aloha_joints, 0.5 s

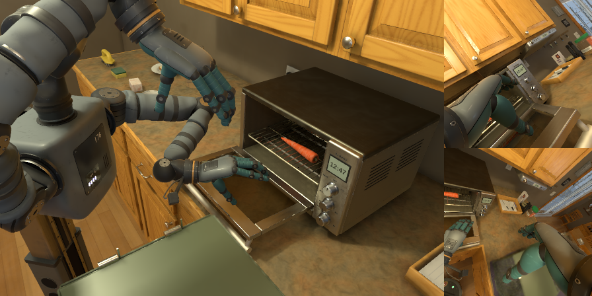R joints 152 26 -94 83 -68 100 -122, 376 -70 1385, 0 0 -100, 100 0 0, 96, tips 15 -12 123, 21 106 124, 4 106 125, -13 107 122, -28 104 102. L joints 77 36 -107 135 -16 -113 101, 462 108 1070, 73 15 -67, -65 -12 -75, 96, tips 15 12 123, 21 -106 124, 4 -106 125, -13 -107 122, -28 -101 104. Torso joints 790. Camera 513 -531 1633, -15 81 -56, 98 19 0
[1.341, 0.631, -1.868, 2.356, -0.286, -1.964, 1.767, 1.00, 0.015, 0.012, 0.123, 0.021, -0.106, 0.124, 0.004, -0.106, 0.125, -0.013, -0.107, 0.122, -0.028, -0.101, 0.104, 2.657, 0.460, -1.644, 1.451, -1.194, 1.738, -2.132, 1.00, 0.015, -0.012, 0.123, 0.021, 0.106, 0.124, 0.004, 0.106, 0.125, -0.013, 0.107, 0.122, -0.028, 0.104, 0.102, 0.790]

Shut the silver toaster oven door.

[1.051, 0.519, -1.900, 2.280, -0.731, -1.882, 1.699, 1.00, 0.015, 0.012, 0.123, 0.021, -0.106, 0.125, 0.004, -0.106, 0.125, -0.013, -0.106, 0.122, -0.028, -0.104, 0.102, 2.658, 0.459, -1.644, 1.448, -1.194, 1.739, -2.133, 1.00, 0.015, -0.012, 0.123, 0.021, 0.106, 0.124, 0.004, 0.106, 0.125, -0.013, 0.107, 0.122, -0.028, 0.104, 0.102, 0.790]
